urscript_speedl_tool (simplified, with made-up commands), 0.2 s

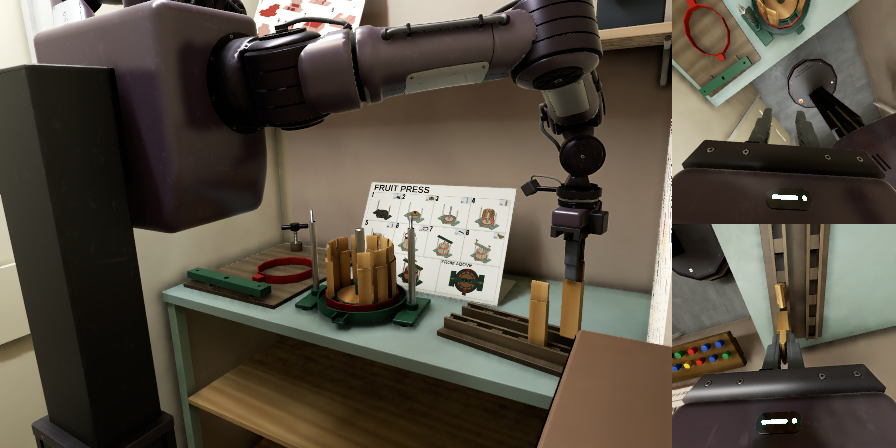R 407 302 797, 0 100 0, 70 0 71, 8. L -209 16 1012, 0 100 0, 30 0 -95, 34. Base. Camera 495, -1 23 97, 100 5 0

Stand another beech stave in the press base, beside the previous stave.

right: speedl(in_tool([0.010, 0.003, -0.220, -0.01, 0.01, 0.04]), a=5)
right: rq_move(255)
left: speedl(in_tool([0.000, 0.000, 0.000, 0.00, 0.00, 0.00]), a=5)
left: rq_move(176)
set_base([0.000, 0.000, 0.00])
